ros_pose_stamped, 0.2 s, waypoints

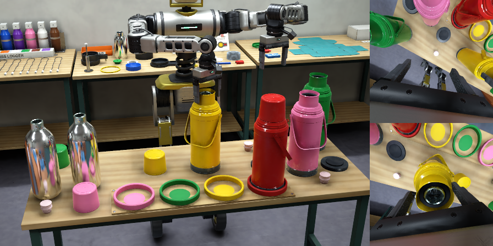R 499 8 314, 0 0 -100, 51 -86 0, 97. L 430 291 409, 0 0 -100, 32 -95 0, 97. Base. Camera 2176 -327 973, -90 13 -41, 15 99 -1
right_pose: {position: {x: 0.4989, y: 0.0079, z: 0.3142}, orientation: {x: -0.964, y: -0.264, z: -0.002, w: 0.002}}
right_gripper: {position: 0.0968}
left_pose: {position: {x: 0.4299, y: 0.2906, z: 0.4090}, orientation: {x: 0.987, y: 0.160, z: 0.002, w: 0.001}}
left_gripper: {position: 0.0974}
base: {forward: 0.0000, left: 0.0000, turn_left: 0.000}

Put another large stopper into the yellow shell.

right_pose: {position: {x: 0.4980, y: 0.0050, z: 0.3474}, orientation: {x: -0.964, y: -0.264, z: -0.004, w: 0.001}}
left_pose: {position: {x: 0.4260, y: 0.2841, z: 0.3780}, orientation: {x: 0.987, y: 0.160, z: 0.001, w: 0.001}}
left_gripper: {position: 0.0914}
base: {forward: 0.0002, left: -0.0001, turn_left: 0.000}
